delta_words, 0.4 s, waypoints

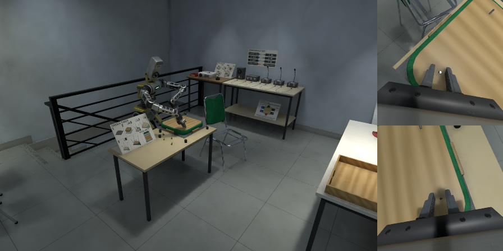R -44 1018 2314, 37 86 36, 71 -1 -70, 26. L -97 1022 2641, 53 84 -10, -17 -2 -99, 26. Base. Camera 1720, 0 40 92, 100 0 0

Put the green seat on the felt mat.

R left 6 up 29 near 6 tipaway 0 L left 8 up 27 away 3 tipaway 0 B500500500
